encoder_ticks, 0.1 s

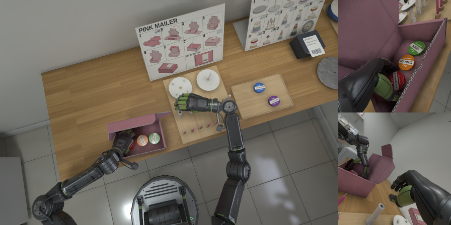R joints 57 39 -27 61 124 -74 -69, 596 -214 121, 23 69 -68, 21 65 73, 14, tips 15 32 124, 21 61 125, 4 62 125, -12 63 122, -27 64 110. L joints 79 37 -78 110 58 -71 47, 496 59 17, 0 -1 -100, -88 47 -1, 73, tips 15 -2 124, 21 -91 125, 4 -89 124, -12 -91 121, -27 -91 109. Torso joints 321. Base. Camera 376 -121 1050, 22 -4 -97, -21 -98 0
2702,2488,1738,2747,3460,1201,1265,14,15,32,124,21,61,125,4,62,125,-12,63,122,-27,64,110,2948,2468,1159,3302,2703,1242,2580,73,15,-2,124,21,-91,125,4,-89,124,-12,-91,121,-27,-91,109,321,0,0,2048

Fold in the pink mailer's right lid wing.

2704,2485,1736,2743,3458,1201,1265,15,15,33,124,21,61,125,4,62,125,-12,63,122,-27,64,110,2934,2473,1150,3305,2687,1253,2584,72,15,-4,125,21,-90,125,5,-92,126,-13,-92,121,-28,-93,108,320,0,0,2048
